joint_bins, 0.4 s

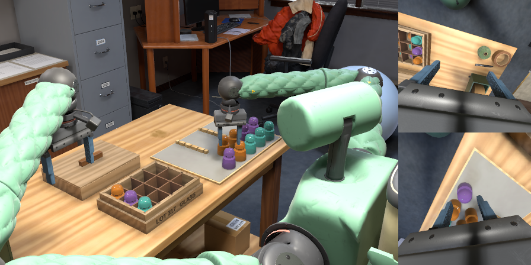R joints 128 75 -119 125 -78 91 -85, 587 -412 116, 0 0 -100, 73 68 1, 56. L joints 127 57 -98 115 118 -103 60, 610 275 326, 0 0 -100, 0 100 0, 110. Torso joints 492. Base. Camera -214 875 883, 53 -73 -43, -81 -58 -2

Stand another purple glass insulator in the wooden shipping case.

128 129 128 128 128 128 128 130 128 128 128 128 128 128 128 255 128 128 128 128
